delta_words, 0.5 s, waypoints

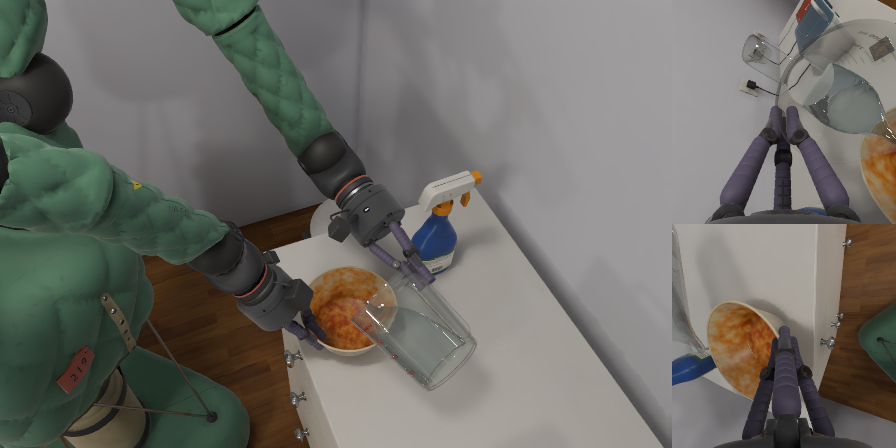R -27 827 425, 54 83 -12, -61 29 -73, 7. L 127 690 449, 59 23 -77, -76 48 -44, 7. Camera 880, 0 78 62, 100 -1 0

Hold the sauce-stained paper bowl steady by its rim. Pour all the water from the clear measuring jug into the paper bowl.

R down 2 tipaway 0 close 7 L left 8 up 4 away 8 tipnear 5 tipright 5 close 7
